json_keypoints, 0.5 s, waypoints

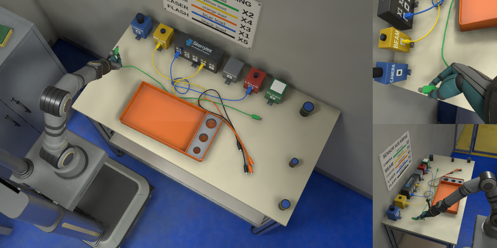R 569 97 75, 80 53 -30, 4 -54 -84, 3, tips 6 27 105, 15 46 106, 5 38 53. Base. Camera -25 -666 1619, 28 20 -94, 50 -87 -3
{"arm": {"points": [473.4, 34.2, 111.0, 568.5, 103.5, 84.7, 569.4, 91.2, 65.5], "thumb": [5.6, 26.8, 105.4], "index": [14.5, 46.2, 106.4], "middle": [5.5, 38.1, 52.7]}, "base": [0.0, 0.0, 0.000]}

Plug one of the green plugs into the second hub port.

{"arm": {"points": [445.5, 48.3, 127.3, 539.7, 104.0, 76.8, 541.5, 87.4, 65.8], "thumb": [14.3, 41.5, 102.3], "index": [15.4, 33.8, 102.4], "middle": [5.5, 37.7, 53.1]}}
